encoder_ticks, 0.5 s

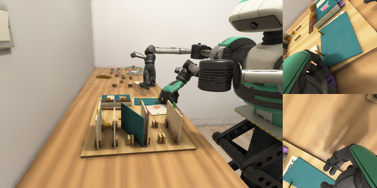R joints 109 87 -94 99 115 -83 104, 480 -352 74, 8 89 -45, -3 -45 -89, 20, tips 15 29 124, 24 64 125, 7 64 125, -10 40 66, -22 39 59. L joints 100 -21 -96 84 54 -105 111, 387 -213 4, -2 8 -100, -98 -18 0, 10, tips 18 -29 106, 18 -65 107, 6 -44 68, -9 -40 61, -21 -39 55. Torso joints 147. Base. Camera 626 559 330, -12 -94 -32, -99 11 3
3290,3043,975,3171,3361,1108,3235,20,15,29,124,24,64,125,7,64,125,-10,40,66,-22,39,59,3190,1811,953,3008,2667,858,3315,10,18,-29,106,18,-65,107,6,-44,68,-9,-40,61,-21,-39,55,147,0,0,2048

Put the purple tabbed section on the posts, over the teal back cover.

3290,3043,976,3172,3361,1108,3236,20,15,29,124,24,64,125,7,64,125,-11,40,66,-22,39,59,3188,1850,968,3068,2646,875,3354,0,18,-32,105,18,-61,106,6,-45,64,-10,-41,58,-21,-41,52,147,0,0,2048
